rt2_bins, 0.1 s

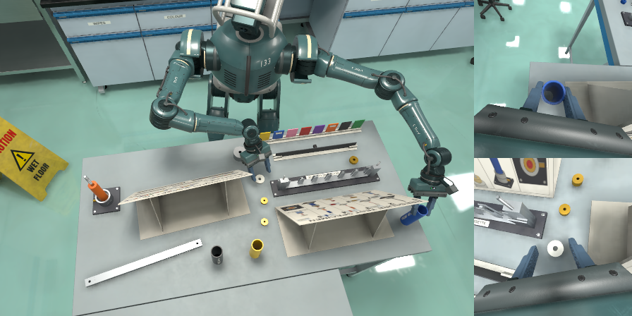R 426 72 56, 41 29 -87, 58 -82 0, 60. L 580 632 121, 63 0 -78, 0 -100 0, 39. Base. Camera 974 -37 1170, -48 1 -88, -3 100 3

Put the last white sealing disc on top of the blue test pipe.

0 128 128 120 128 128 128 115 118 128 143 128 128 128 188 128 128 128
